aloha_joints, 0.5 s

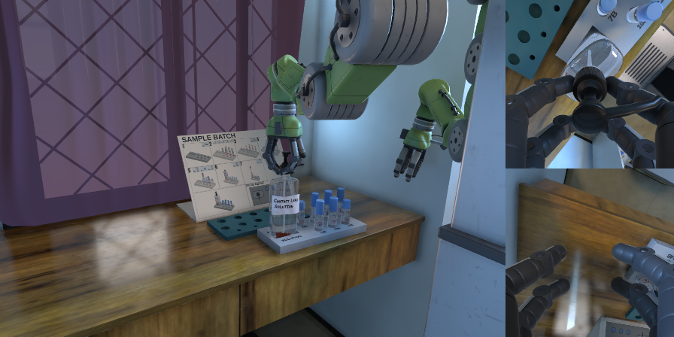R joints 37 -14 13 114 62 -137 -95, 357 -350 921, 18 9 -98, -39 92 1, 41, tips 19 -29 146, 18 29 147, -18 29 146, -18 -29 146. L joints -19 -35 82 56 47 -129 100, 418 83 969, 0 0 -100, -82 -58 0, 23, tips 18 19 146, 18 -20 146, -18 -6 141, -18 5 141. Torso joints 828. Base. Camera -331 592 1206, 85 -47 -25, -48 -88 1
[-0.324, -0.615, 1.430, 0.980, 0.812, -2.249, 1.746, 0.18, 0.018, 0.019, 0.146, 0.018, -0.020, 0.146, -0.018, -0.006, 0.141, -0.018, 0.005, 0.141, 0.646, -0.244, 0.230, 1.984, 1.086, -2.383, -1.655, 0.33, 0.019, -0.029, 0.146, 0.018, 0.029, 0.147, -0.018, 0.029, 0.146, -0.018, -0.029, 0.146, 0.828, 0.000, 0.000, 0.000]

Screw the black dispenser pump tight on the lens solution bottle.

[-0.307, -0.454, 1.224, 1.094, 0.887, -2.364, 0.710, 0.07, 0.018, 0.001, 0.139, 0.018, 0.005, 0.135, -0.018, 0.005, 0.136, -0.018, -0.005, 0.136, 0.646, -0.270, 0.278, 1.961, 1.085, -2.383, -1.657, 0.33, 0.019, -0.028, 0.146, 0.018, 0.028, 0.146, -0.018, 0.029, 0.146, -0.018, -0.029, 0.146, 0.827, 0.000, 0.000, 0.000]
